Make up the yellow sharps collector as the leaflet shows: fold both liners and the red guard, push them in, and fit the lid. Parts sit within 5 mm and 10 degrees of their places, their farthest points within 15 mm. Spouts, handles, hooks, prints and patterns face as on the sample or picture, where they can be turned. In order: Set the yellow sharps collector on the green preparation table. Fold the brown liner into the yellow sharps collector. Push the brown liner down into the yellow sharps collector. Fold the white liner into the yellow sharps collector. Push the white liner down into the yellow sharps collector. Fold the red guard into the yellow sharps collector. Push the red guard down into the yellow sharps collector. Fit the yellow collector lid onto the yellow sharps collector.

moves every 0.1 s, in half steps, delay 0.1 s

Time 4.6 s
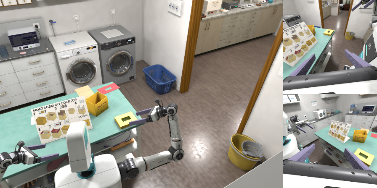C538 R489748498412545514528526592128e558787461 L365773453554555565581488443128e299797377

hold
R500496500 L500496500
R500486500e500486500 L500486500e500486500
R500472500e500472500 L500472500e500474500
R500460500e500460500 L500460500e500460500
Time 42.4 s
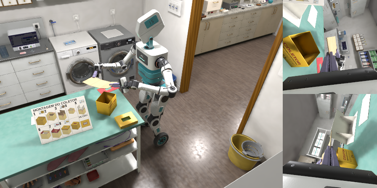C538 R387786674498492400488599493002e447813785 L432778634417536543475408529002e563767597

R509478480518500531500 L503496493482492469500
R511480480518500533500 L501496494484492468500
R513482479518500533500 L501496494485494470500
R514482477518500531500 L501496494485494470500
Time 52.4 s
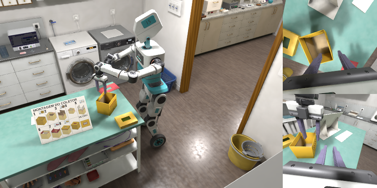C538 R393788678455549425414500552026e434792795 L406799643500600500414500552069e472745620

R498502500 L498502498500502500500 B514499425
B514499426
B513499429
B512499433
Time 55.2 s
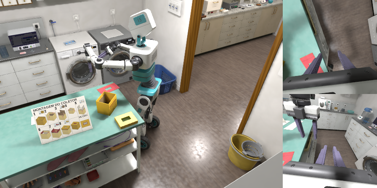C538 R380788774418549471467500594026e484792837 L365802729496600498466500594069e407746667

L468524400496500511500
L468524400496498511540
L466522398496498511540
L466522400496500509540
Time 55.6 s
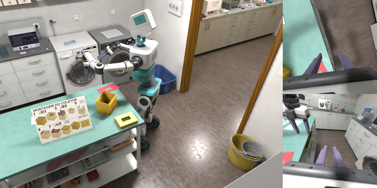C538 R380788774418549471467500594026e484792837 L357807707487599495466500594069e410749650

L466524400496500509540
L464524401496498509540
L464522401497498509500
L464522401497498509500
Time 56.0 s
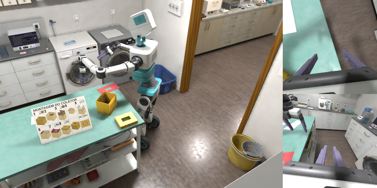C538 R380788774418549471467500594026e484792837 L349812685481598493465500594109e416751637

L464522401496500509500
L464522401496500509500
L464524401496498509500
L464522401496498509500
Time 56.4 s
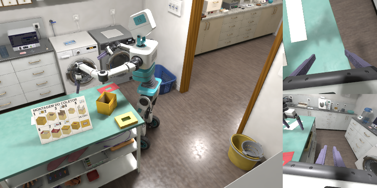C538 R380788774418549471467500594026e484792837 L341817663475596490464500593128e421753629

L464522403496500509500
L462522401496500511500e517500479
L462522401496498511500
L462522401496498511500
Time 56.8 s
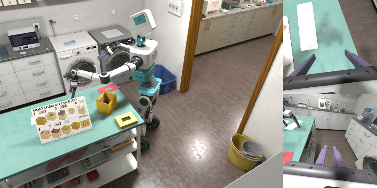C538 R380788774418549471467500594026e484792837 L332822641468594487464500593128e425754625

L462524403496498511500
L460522403496498511500
L458522404496500511500
L459520406496500513500
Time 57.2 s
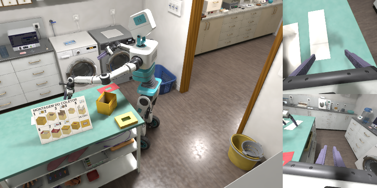C538 R380788774418549471467500594026e484792837 L325826622462591485463500593128e425756625

L465518421496498511500
L473514440496498509500
L484508468
L494502491498500502500
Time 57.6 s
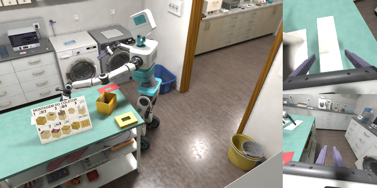C538 R380789774418549471467500594026e484792837 L318830606456588482463500593128e421760631

hold
hold
hold
L498516500
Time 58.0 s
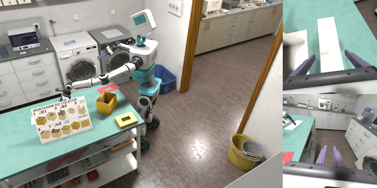C538 R380788774418549471467500594026e484792837 L318830606456588482463500593128e421760630

L496532501
L496540501
L496538499
L498530500
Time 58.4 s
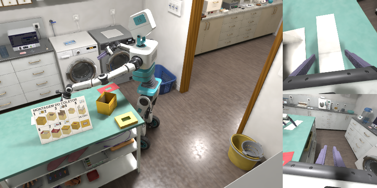C538 R380788774418549471467500594026e484792837 L317838606456588482463500593128e418764635

L498516500
L500506500
L500504500
hold
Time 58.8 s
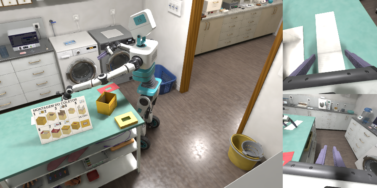C538 R380788774418549471467500594026e484792837 L317839606455588482463500593128e418765637

L500504500500500500474
hold
hold
hold
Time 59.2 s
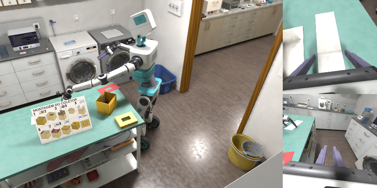C538 R380788774418549471467500594026e484792837 L317839606455588482462500593109e418765637

hold
hold
L500504500500500500493
hold
hold
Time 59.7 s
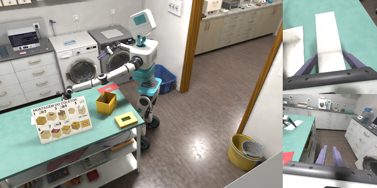C538 R380788774418549471467500594026e484792837 L317839606455588482463500593108e418765637

L500486500
R500500500500500500520 L503466504500502500500
R500500500 L511444514500508500500
L519428529500516500500
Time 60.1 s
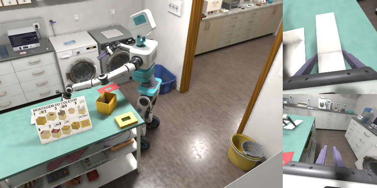C538 R380788774418549471467500594026e484792837 L317835607455588482464500593108e419763633

L528422542500524500500
L534420551502530500500
L536418554502534500500
L537418558502534500500
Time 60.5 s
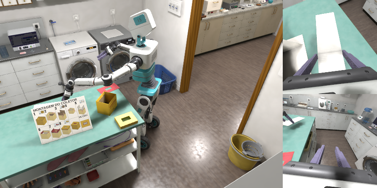C538 R380789774418549471467500594046e484792837 L324818616452587491482501598108e430755619

L537420560500534500500
L539422560500536500500
L539422560502536498500
L539420560502536498500
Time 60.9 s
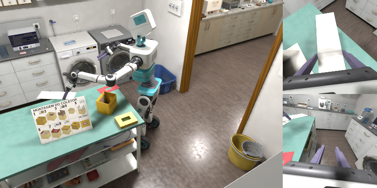C538 R380789774418549471467500594046e484792837 L333798630451587505511501599108e439750611

L540422562500536500500
L542424562500536500500
L542424562502536500500
L542422562502536500500
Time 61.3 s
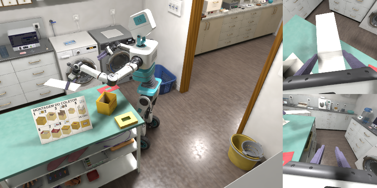C538 R380789774418549471467500594046e484792837 L343781643454587518538501593108e441748610

L544422561500536500500
L543424559500536500500e488478510
L536434552500530498500
L527448540502524500500
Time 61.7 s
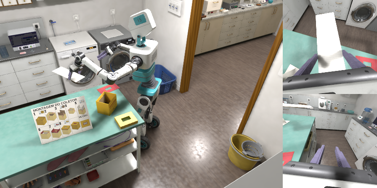C538 R380788774418549471467500594046e484792837 L352765656460587528560501580108e439744612

L516472523502514500500
L505490507
L500498502
L500500500500500500500
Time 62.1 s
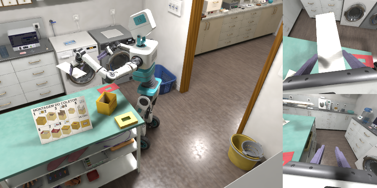C538 R380789774418549471467500594046e484792837 L354761659462587531565501576108e437743613

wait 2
B500500502
B500500508
B500500518
B500500528
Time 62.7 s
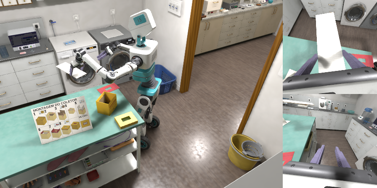C538 R379789772418549470465500594046e481792836 L355761656462587531564501577108e440743611

R499500496 L500500498 B500500538
L502500498 B500500547
L502500498 B500500556
L502500498 B500500563
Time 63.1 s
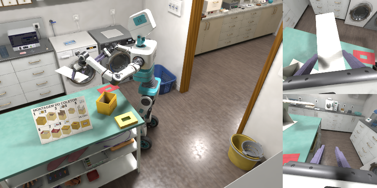C538 R375789754423549460454500589046e466792830 L366761636458587526553501585108e458743601

B500500569
B500500573
R502498498 B500500576
B500500578
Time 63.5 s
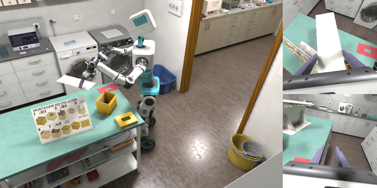C538 R372789723433549444436500577046e445792816 L389761606454587516534501594108e487743591

B500500579
B500500578
B500500575
L500500500 B500500571
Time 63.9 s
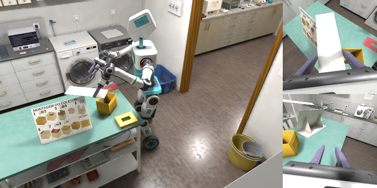C538 R378788688448549430419500559046e425792796 L421761578451587505511501599108e520743588

B500500566
R498500502 B500500559
B500500552
B500500543
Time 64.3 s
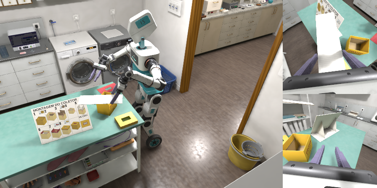C538 R388788662463549421410500543046e414792778 L452761562451587495491501600108e546743591

L498500500 B500500534
B500500524
R498500502 B500500514
L496500503
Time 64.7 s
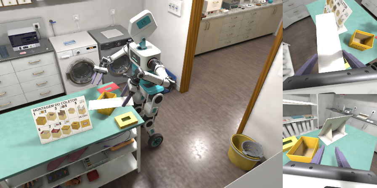C538 R394788650470549418406500534046e411792771 L467761557452587491482501598108e555743593

R498500502
hold
hold
hold
